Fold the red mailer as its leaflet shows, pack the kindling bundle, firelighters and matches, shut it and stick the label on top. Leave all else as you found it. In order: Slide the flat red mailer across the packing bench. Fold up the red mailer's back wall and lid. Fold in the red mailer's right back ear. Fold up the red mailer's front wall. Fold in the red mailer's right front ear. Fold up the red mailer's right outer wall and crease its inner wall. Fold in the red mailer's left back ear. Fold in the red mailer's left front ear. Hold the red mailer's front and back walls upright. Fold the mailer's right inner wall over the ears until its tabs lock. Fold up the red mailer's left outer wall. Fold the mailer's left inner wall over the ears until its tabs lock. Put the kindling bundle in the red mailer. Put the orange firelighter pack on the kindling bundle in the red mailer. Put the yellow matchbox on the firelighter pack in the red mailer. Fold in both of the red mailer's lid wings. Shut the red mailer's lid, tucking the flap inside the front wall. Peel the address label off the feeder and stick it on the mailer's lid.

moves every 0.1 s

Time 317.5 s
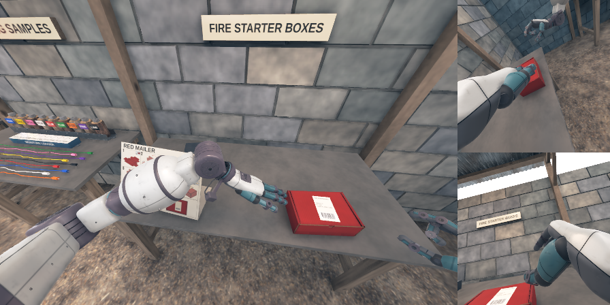C539 R641617307444530577539427556038t521518653i521598655m509554593e672532190 L519624327506600500401506491035t572372592i538323619m506310625e388610297

done
